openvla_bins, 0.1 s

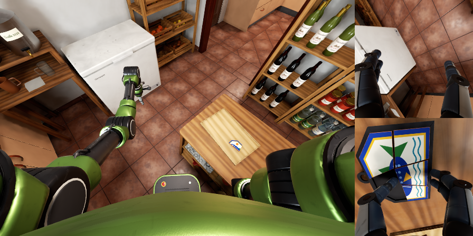R 640 481 836, -6 50 86, -88 38 -29, 67, tips 0 -42 145, 12 41 147, -12 41 147. L -254 -181 972, -2 -1 100, 4 100 1, 126, tips 0 75 145, 12 -74 147, -12 -74 147. Base. Camera 997, 0 -47 -88

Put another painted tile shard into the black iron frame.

127 129 128 128 128 128 136 128 128 128 128 128 128 128 128 128 128 128 128 128 128 128 255 128 128 128 128 128 128 128 128 128 128 128 128
